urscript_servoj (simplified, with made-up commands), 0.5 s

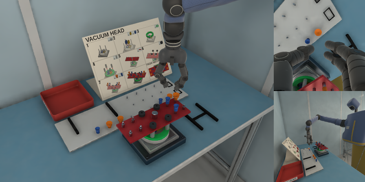R joints 115 35 -125 100 -70 18 -82, 782 -253 122, -5 -3 -100, -59 -80 6, 24, tips 0 -24 176, 15 22 178, -15 23 178. Torso joints 662. Base. Camera 101 261 755, 70 -35 -63, -45 -89 0
servoj([2.0074, 0.6079, -2.1835, 1.7456, -1.2203, 0.3159, -1.4324])
rq_move(215)
set_thumb([0.000, -0.024, 0.176])
set_index([0.015, 0.022, 0.178])
set_middle([-0.015, 0.023, 0.178])
set_torso([0.662])
set_base([0.000, 0.000, 0.0000])

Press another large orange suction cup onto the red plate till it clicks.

servoj([1.9270, 0.5937, -2.2065, 1.6695, -1.1714, 0.2579, -1.4846])
rq_move(214)
set_middle([-0.015, 0.022, 0.178])
set_base([0.000, 0.000, 0.0003])
